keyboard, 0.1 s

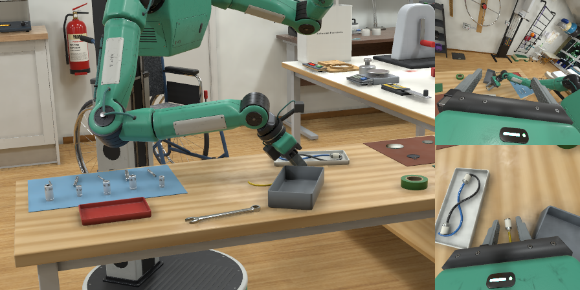R 199 524 1687, 58 79 19, 31 0 -95, 37. L 317 26 2026, -37 21 -91, -92 -24 32, 110. Camera 540, -1 26 97, 100 4 0

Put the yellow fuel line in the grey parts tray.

R> f1 x37
